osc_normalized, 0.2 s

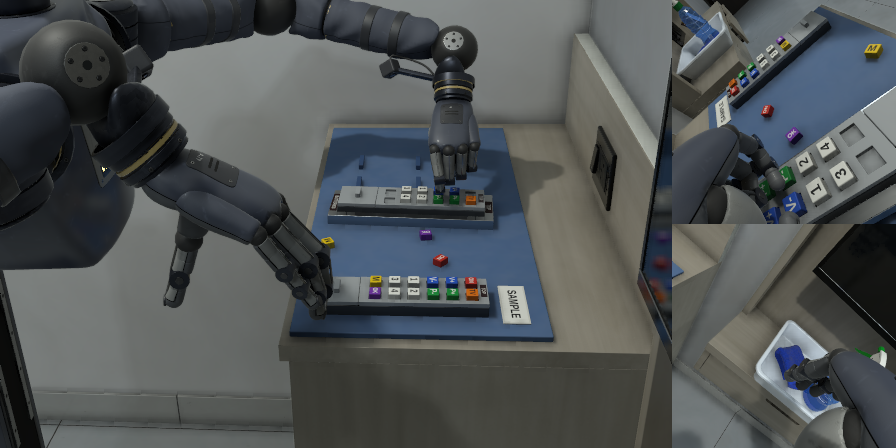R 319 -347 260, 0 0 -100, 100 0 0, 96, tips 15 -12 123, 21 106 124, 4 106 125, -13 107 122, -28 104 102. L 554 281 48, 0 -3 -100, 12 99 -3, 10, tips 18 -29 107, 18 -64 108, 7 -44 70, -10 -40 62, -22 -40 56. Base. Camera 403 -959 643, -1 89 -47, 100 0 -3

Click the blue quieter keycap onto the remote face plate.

[0.000, 0.000, 0.000, 0.000, 0.000, 0.000, -1.00, 0.000, 0.000, 0.000, 0.000, 0.000, 0.000, 0.000, 0.000, 0.000, 0.000, 0.000, 0.000, 0.000, 0.000, 0.000, 0.001, 0.000, -0.006, 0.000, 0.000, 0.000, 0.95, -0.006, -0.042, 0.002, -0.002, 0.032, 0.000, -0.006, 0.000, 0.016, 0.000, 0.005, 0.011, 0.002, 0.010, 0.023, 0.000, 0.000, 0.000]
